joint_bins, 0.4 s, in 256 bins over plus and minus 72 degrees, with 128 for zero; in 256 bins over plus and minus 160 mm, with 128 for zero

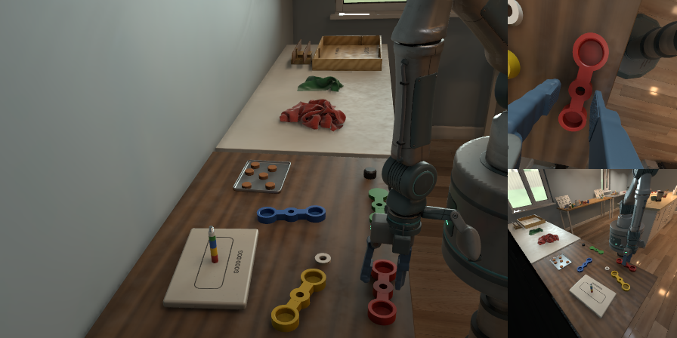R joints -47 43 139 2 -4 -49, 265 254 43, 2 2 -100, -100 -8 -2, 52. Torso joints 272. Base. Camera 233 1086 725, 33 -83 -45, -94 -35 -6

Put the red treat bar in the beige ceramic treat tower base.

128 129 127 127 127 128 147 128 128 128 128
